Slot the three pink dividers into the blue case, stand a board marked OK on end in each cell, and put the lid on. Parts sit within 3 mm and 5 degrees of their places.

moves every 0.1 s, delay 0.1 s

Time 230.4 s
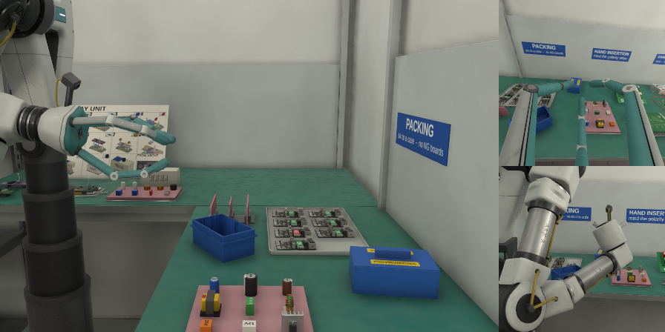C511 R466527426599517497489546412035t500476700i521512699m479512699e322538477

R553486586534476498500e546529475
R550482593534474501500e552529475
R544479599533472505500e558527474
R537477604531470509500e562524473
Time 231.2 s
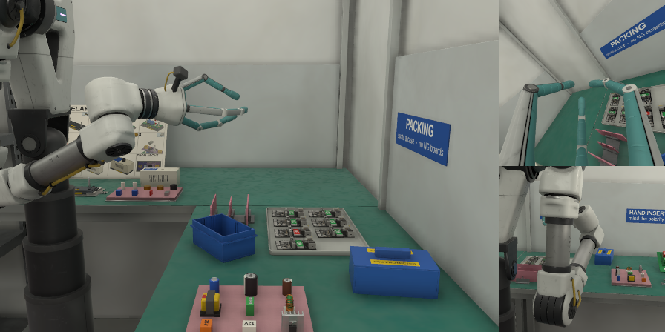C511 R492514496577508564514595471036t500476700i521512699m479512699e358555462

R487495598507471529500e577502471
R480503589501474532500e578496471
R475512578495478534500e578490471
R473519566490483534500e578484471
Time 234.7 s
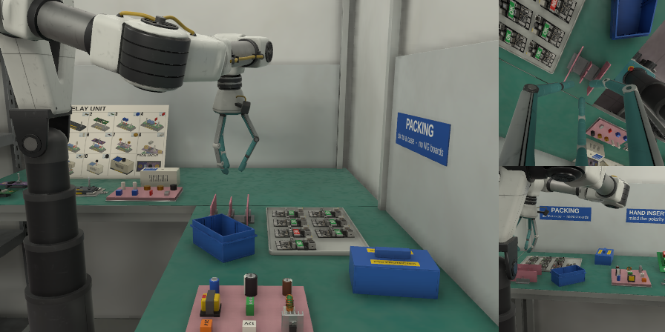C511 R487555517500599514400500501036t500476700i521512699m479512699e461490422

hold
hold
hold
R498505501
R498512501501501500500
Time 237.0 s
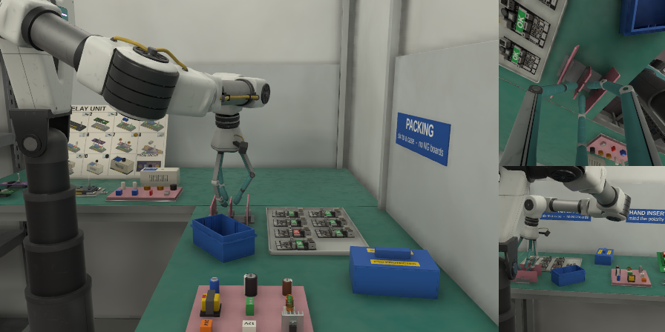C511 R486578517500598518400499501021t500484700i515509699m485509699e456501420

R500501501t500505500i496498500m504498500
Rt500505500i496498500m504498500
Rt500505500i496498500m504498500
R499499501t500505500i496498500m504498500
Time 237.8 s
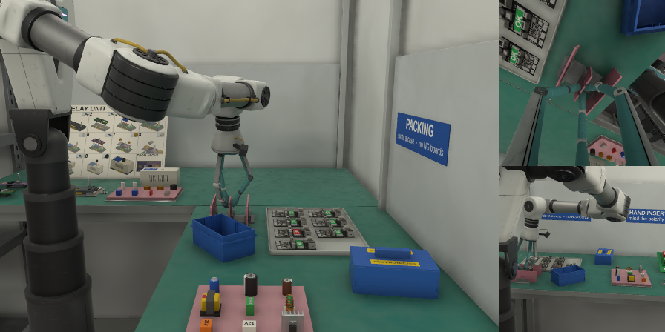C511 R486579517500598518400500501005t500491700i507505700m494505700e456501421

Rt500510497i490494496m507495496
R499496501t500513495i486491494m511492493
R499491501m512491494
R499480501t500511496m511491494
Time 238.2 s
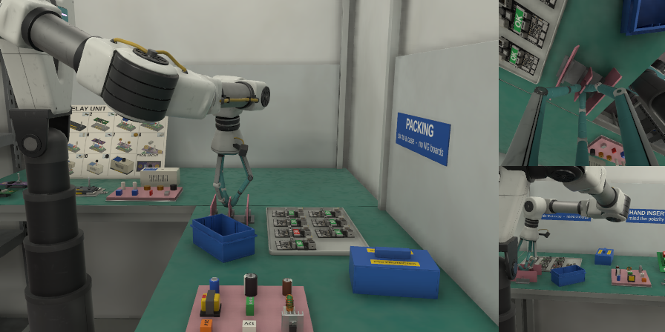C511 R486578517500598518400500501001t500493699i505504699m496504699e456501421

R499471500i489491495
R499464497499503500500
R498464491499506500500
R498471482498511501500
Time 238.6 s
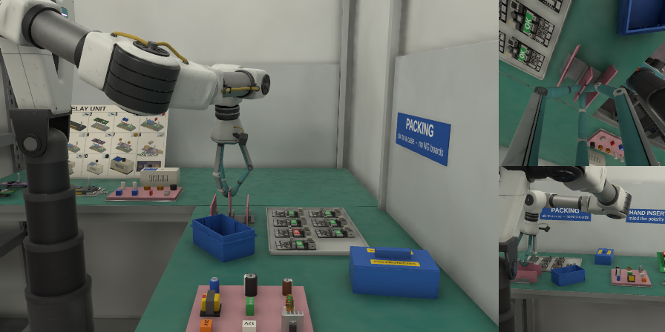C511 R486570517500598518400500502000t500493699i505504699m496504699e457498420

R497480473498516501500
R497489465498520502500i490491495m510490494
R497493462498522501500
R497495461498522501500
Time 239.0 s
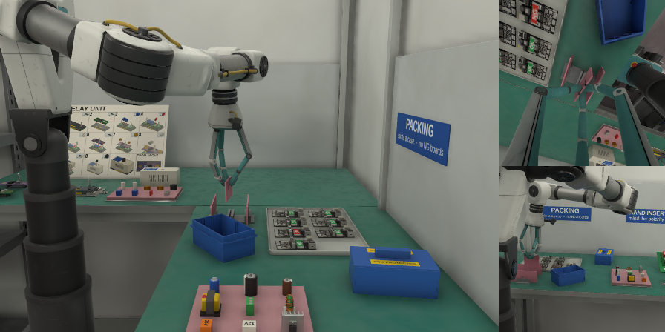C511 R485563508502599516402499518000t500493699i505504699m496504699e455494413

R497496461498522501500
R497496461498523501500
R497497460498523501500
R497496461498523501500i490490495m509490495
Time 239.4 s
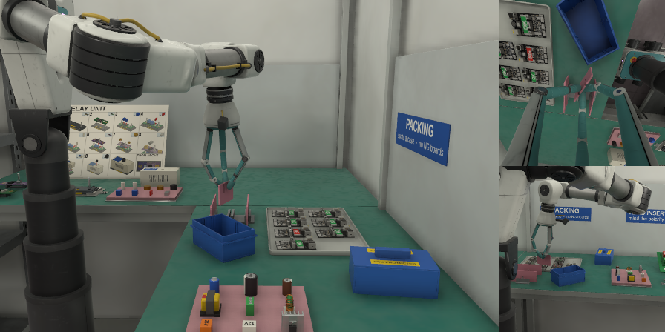C511 R485561494505599513410499544000t500493699i505504699m496504699e449493403

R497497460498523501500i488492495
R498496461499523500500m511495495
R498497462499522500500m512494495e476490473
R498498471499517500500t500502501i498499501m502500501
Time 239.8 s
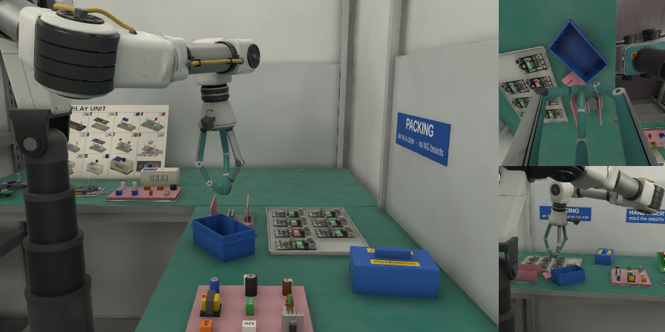C511 R485561480507599510425499566000t500494698i504502698m495502698e441491393

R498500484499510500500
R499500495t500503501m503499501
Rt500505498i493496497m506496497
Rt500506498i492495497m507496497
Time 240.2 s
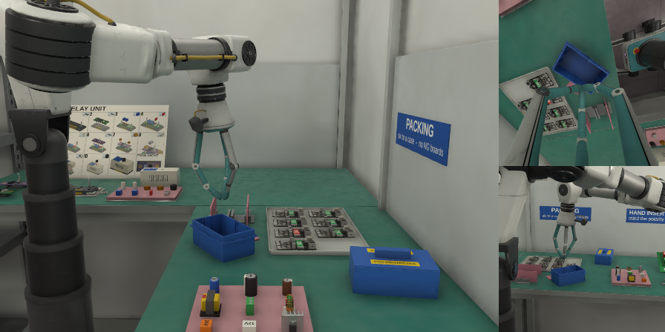C511 R485561472509599508436499577000t500494700i505503700m495503700e437489388

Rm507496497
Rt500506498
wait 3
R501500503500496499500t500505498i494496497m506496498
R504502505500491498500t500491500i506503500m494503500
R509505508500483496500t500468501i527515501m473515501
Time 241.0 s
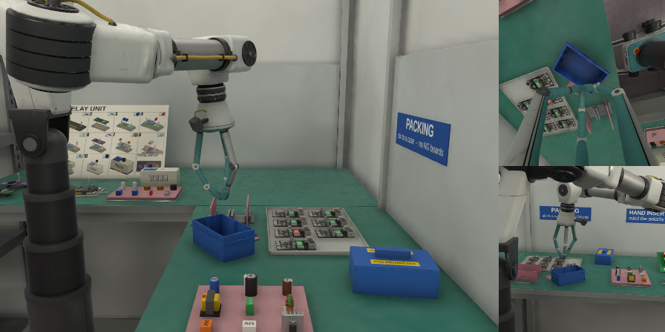C511 R485561472509599508436500577000t500495700i505503700m495503700e437489389

R514508510499475494500t500460500i538522500m462522500
R517510513499469493500t500468499i531518499m469518499
R518511515498466492500
R518512516498465491500
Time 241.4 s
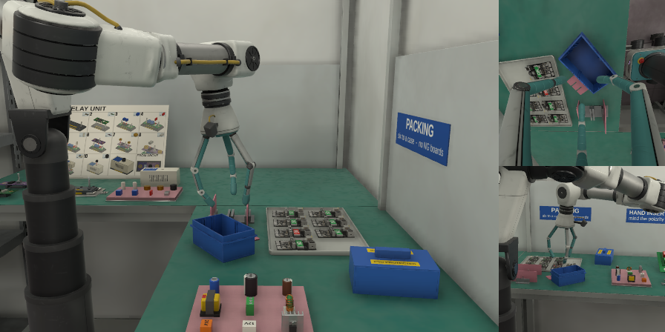C511 R489563475512599510419504558080t500454700i540523700m460523700e438489390

R517512516498465490500
R516511516497465490500t500499500
R515511516496465490500
R514511516496465490500
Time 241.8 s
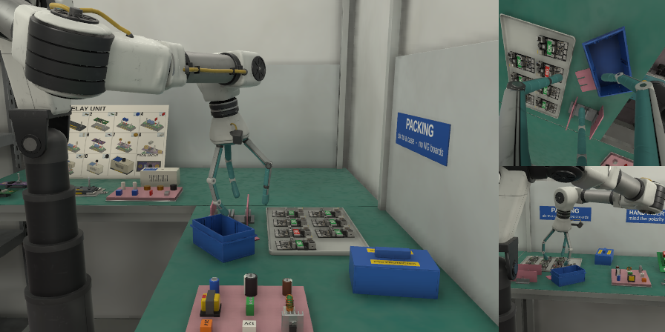C511 R496568481517598513403514520091t500449700i545526700m455526699e441491393

R513512516496465489500e506499506
R509514514495465489500
R505516512494466489500
R500518509495470490500
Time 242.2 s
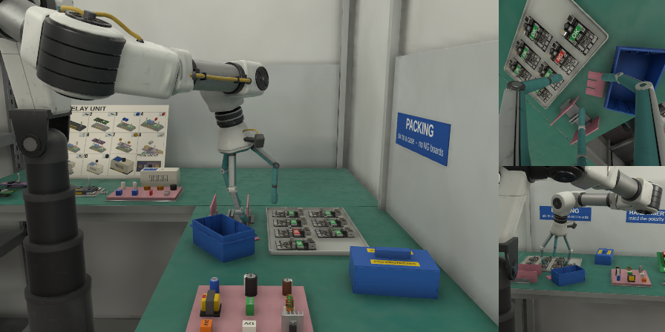C511 R501572486523596517406526479091t500448700i545526700m455526699e443491396

R498518506496475491500
R497515504497483494500
R498510502
R499505502
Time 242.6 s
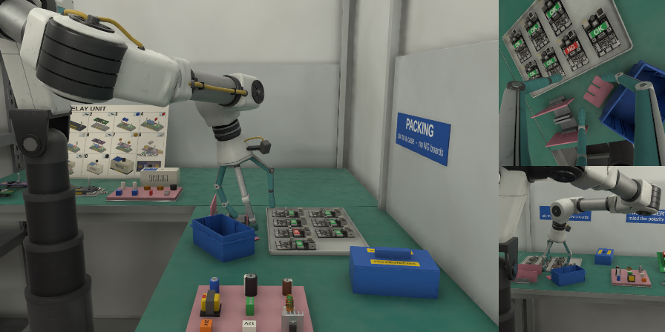C511 R501578488527594520421533449091t500448700i545526700m455526699e443493396

R499501501500499499500
hold
hold
R499499501
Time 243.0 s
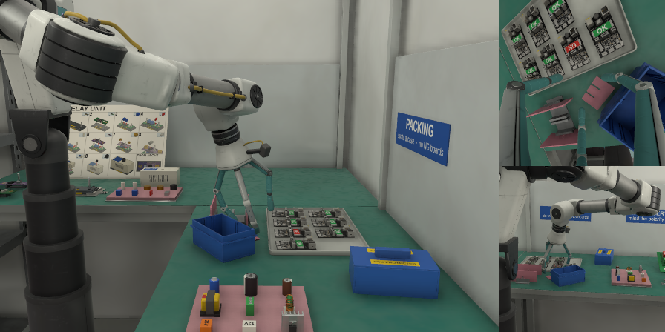C511 R501580489528594520423534447091t500448700i545526700m455526699e443493396

R499500501
R500504502
R500509502499500500500
R501513503
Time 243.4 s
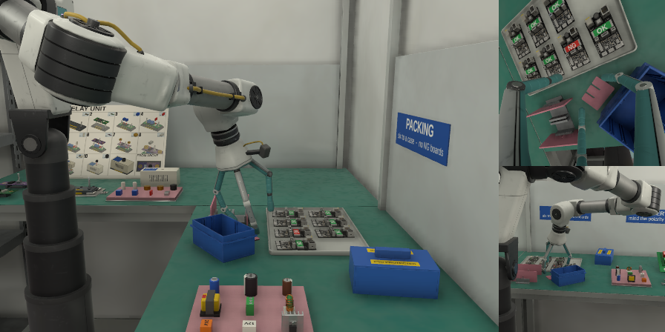C511 R501580489528594520423534447091t500448700i545526700m455526699e443493396

R501513503
R501511502
R500508501
R500506501
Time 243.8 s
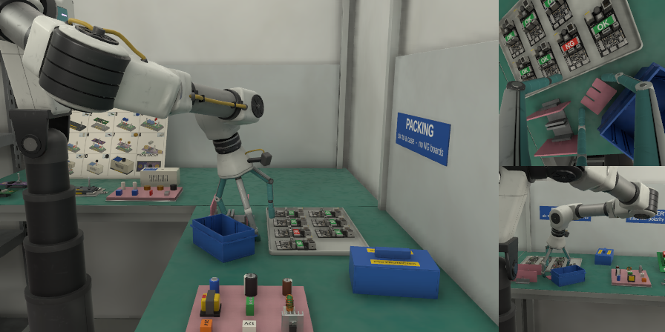C511 R502585489528594519423534446091t500448700i545526699m455526699e443495398

R499506501
R500506501
R500506501
hold
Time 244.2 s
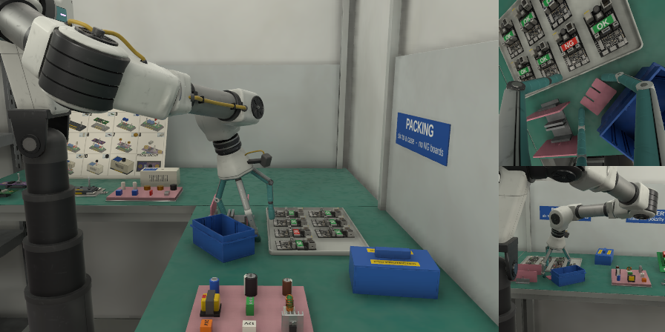C511 R502585489527594519423533446091t500448700i545525699m455525699e443496398

Ri500502501
Rm500502502
Rt500503500i497500501m503500501
Rt500508500i492496501m508496501
Rt500512500i489495501m511494501
R500506501t500511500i489495501
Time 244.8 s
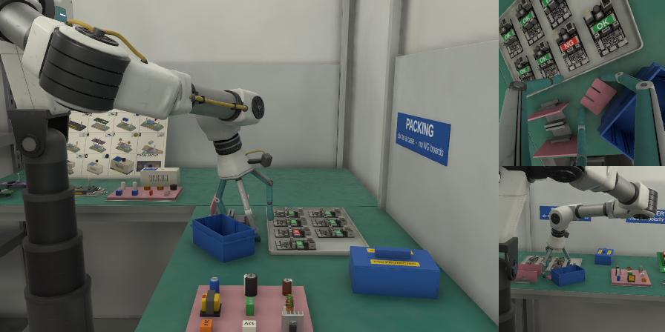C511 R502585489527594519422533446086t500454700i545524699m455524699e444496399

Rt500505500i489495501m511496500
Rt500502500i489495501m506499500
R500505503501500500500m505499500
Rt500505499i494498500m505499499
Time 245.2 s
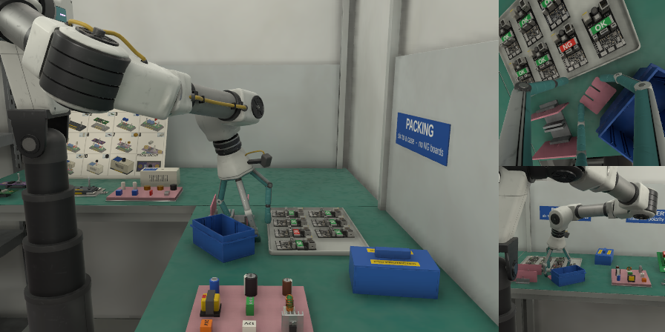C511 R502586488528595517422533446072t500462700i542523699m464519699e444496399

Rt500507499i492496500m508498499
R499505504i491496500m507498499
Rt500504499i490495500m506498499
Rt500494501i490497501m499502501
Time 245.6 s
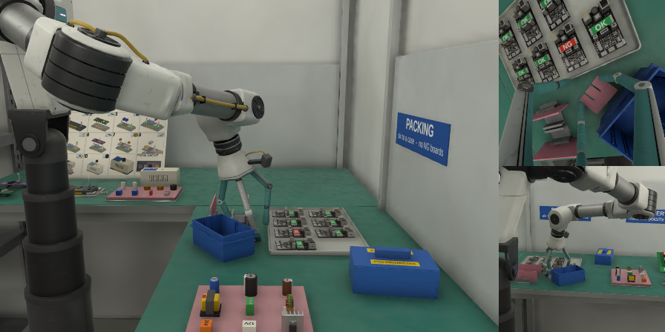C511 R502586488527595517422532446064t500469699i542522698m468517699e444496399

Ri488496501
Ri486496502m499503502
Ri485495501m500503501
Ri484495501m500503501
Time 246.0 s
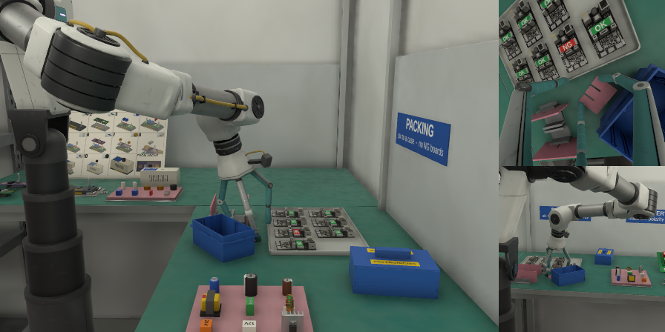C511 R502586488528595517422532446068t500463700i540522699m467517700e444496399

Ri483494500m501503501
Ri482494500m501504501
Ri481493499m502504500
R498505505i479493499
R498503505i478492498
R498499505i477492498m503504500
R498494502i480496497m507505501
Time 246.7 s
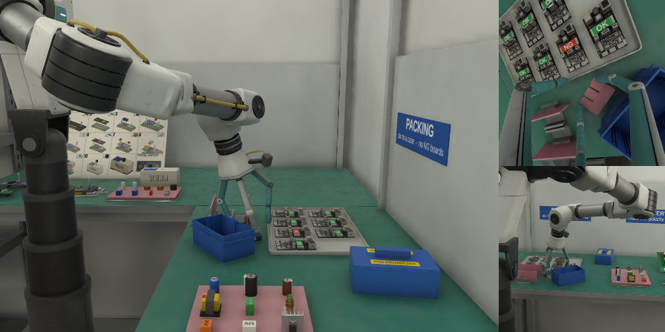C511 R502586489527594518422533446066t500463700i535517701m461518699e444496399

R498488501i481498496m510504500
R498483501m514501499
R499483501i486501497m517497498
R499487501i487502497m519494498
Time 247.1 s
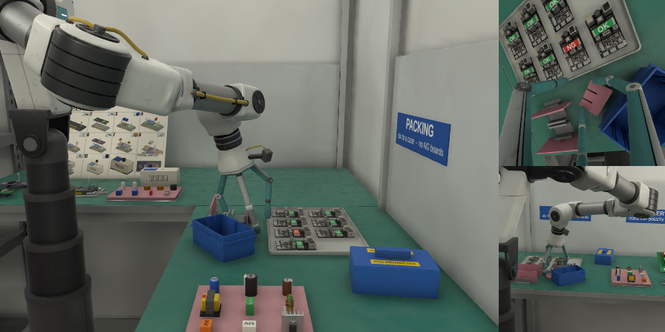C511 R502582489527594519422533446067t500463700i529514700m457526701e444495398

R499493500i487503497m521493497
R499496501i487503497m523491497
Ri487502497m524491496
Ri485502497m524490496
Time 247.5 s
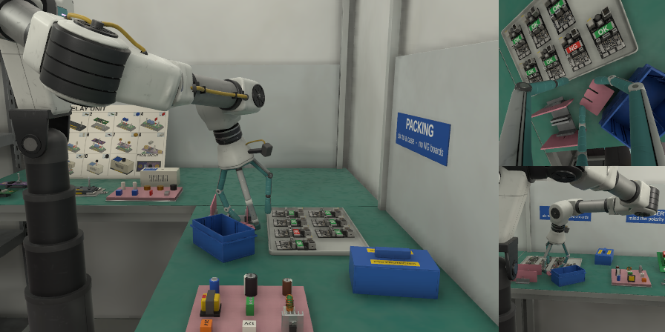C511 R502580489527594519422533447068t500463700i533518700m460523701e444494397

Rm524491495
Rm524492495
Ri481498497m525494495
Ri479497496m525495495
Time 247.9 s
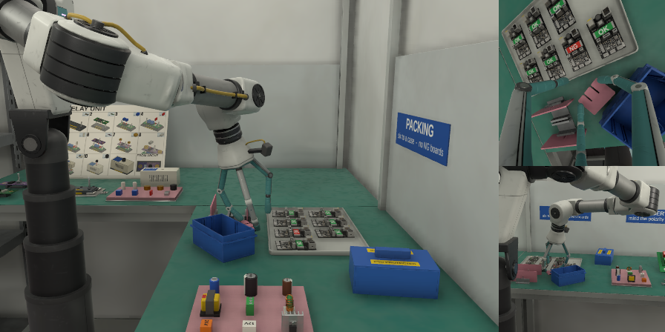C511 R502580489527594519422533447068t500463700i537522700m464517700e444494397

Ri478496496m525496495
R499498501i477495496
R499492501i475494496m525497495
R499483500m526497495
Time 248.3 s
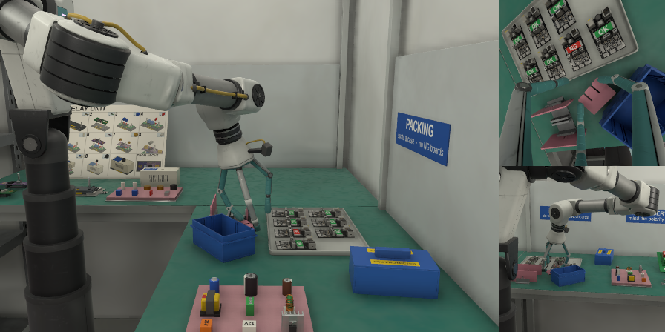C511 R502579489527594519422533447068t500463700i538522700m465517699e444494397

R500470499500498500500i473493495
R501462496499495500500m527498495e500480491
R504465490498488501500i471492495m528498495e499478490
R508475483496480502500i471491494
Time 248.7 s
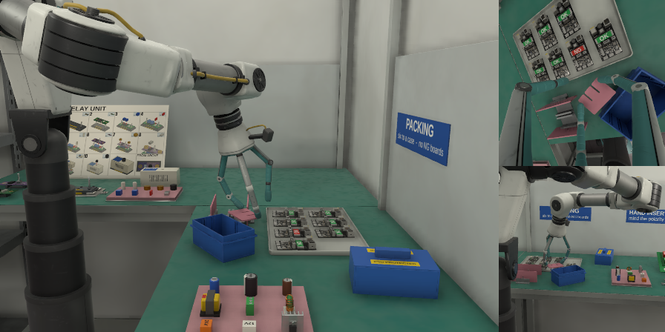C511 R503570488527594519424533444068t500463700i538522700m465517700e444490396

R511490474495472503500i470491494m529498495
R513499469495467503500i469492493m530498494
R514503466496464502500i468492493
R514504465496463502500i467492493m531497494
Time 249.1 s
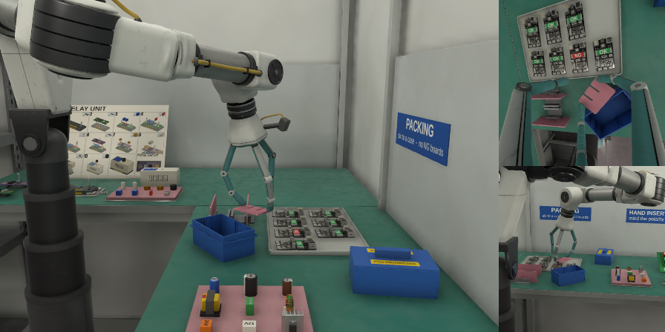C511 R506567480517596521445527421068t500463700i538520700m464519700e443485393

R514505464497463502500i466492492m531497493
R513505464499463502500i465493492m532496493
R513505463500462501500i464493492
R512505462501462501500i463493491m533495492
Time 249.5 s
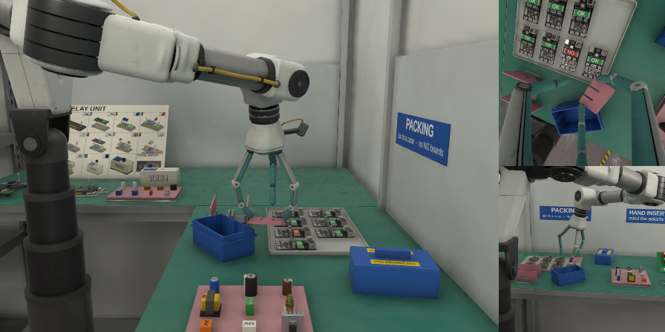C511 R510569467504597524483524404067t500463700i537518700m464520700e442484391

R513506462502462501500m534495492
R513509463503463501500i462494491
R512514464505463500500i461494490m535494491
R510519465506463500500i460494490m536494491
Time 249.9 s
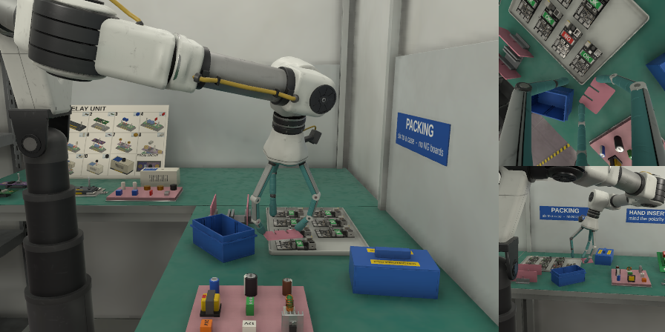C511 R514571454492596526525527407067t500463700i537518700m464520700e443485393

R508522469506467500500i459494490
R507523475505472500500m537494491
R505520484503481499500i458494489m538493490
R502517491502489499500i457494489
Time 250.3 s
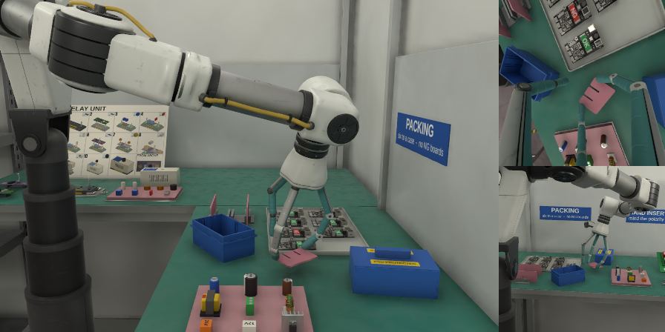C511 R516578445482594528554533423067t500463700i537518700m464520700e446489398

R499513497m539493490
R499510499i456494488m540493489
R499507501m540492489
R499504501i455495488m541492489
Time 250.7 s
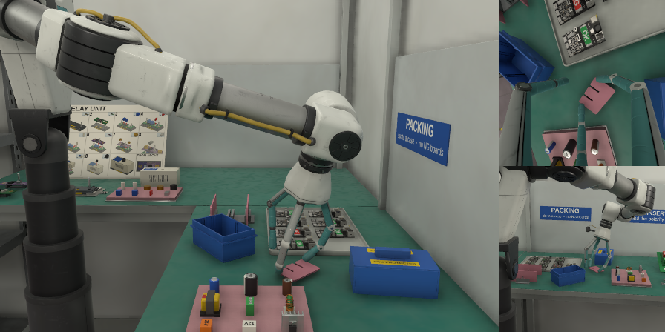C511 R517584442480594528562534429067t500463700i537519700m464520700e447492401

R499502501
Ri454495488m542492489
hold
Ri453494488m543493489
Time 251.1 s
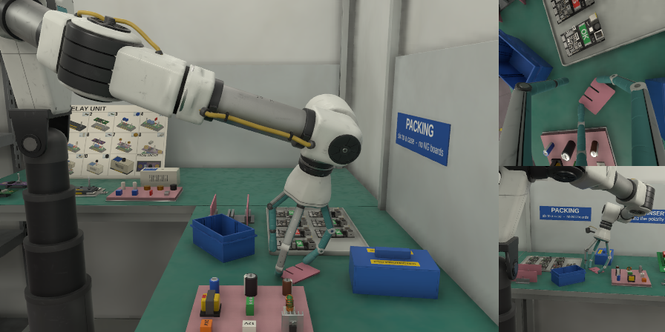C511 R517585442480594528562534429068t500463700i536520700m463519700e448492401

hold
Rt500496500i457496489m541495490
Rt500490500i461499490m536498491
R499498501t500487500i466502492m531502493
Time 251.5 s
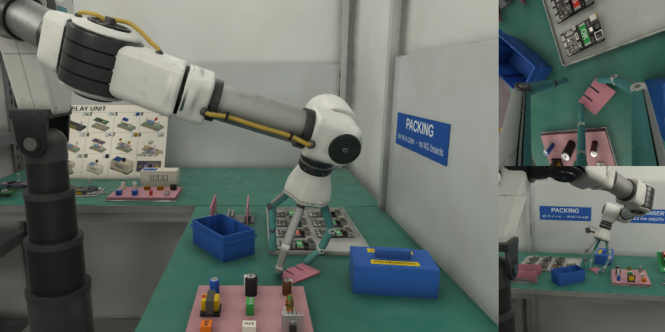C511 R517585442480594528562534429069t500461700i536521700m463519700e448492401

Ri468502492m529503493
Ri471499493m528503493
Ri472497493m527503494
Ri473497494m526502495
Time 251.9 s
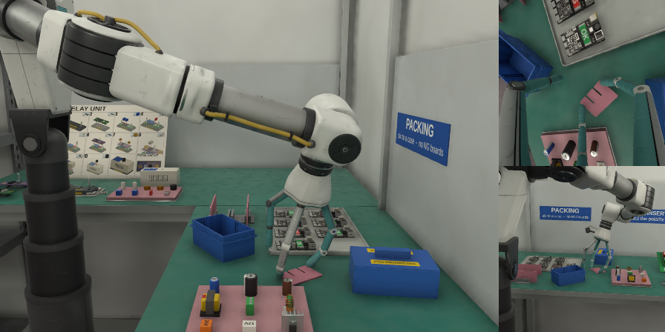C511 R517585442480594528562534429082t500449700i535530699m462524699e448492401

Ri474496494m525502495
Ri475496495m523502496
Ri479491495m522502496
Ri481490496m521502497
Ri482490496m519502497
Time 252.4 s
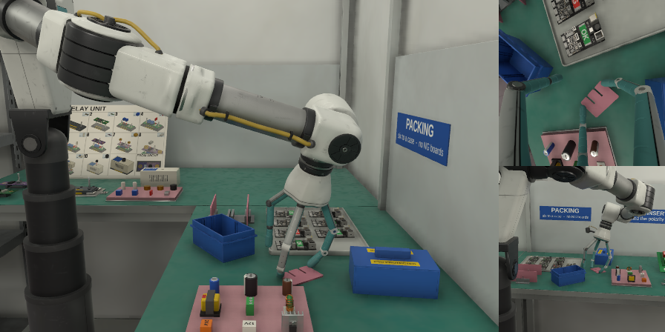C511 R517585442480594528561534429083t500449700i535531699m462525699e448492401

Ri482494497m518501497
Ri484494497m516501498
Ri486495498m514501498
Ri487495498m513501498
